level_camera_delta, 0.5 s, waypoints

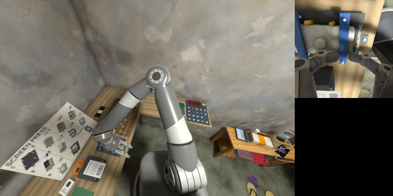R -239 777 213, -2 100 1, 97 2 -24, 19, tips 0 -23 158, 30 118 162, 0 20 160, -30 120 161. Base. Camera 832, 0 74 67, 100 0 0

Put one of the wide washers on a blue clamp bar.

R513472612499569498499t500500500i500506496m500499500r500504496 B500500500
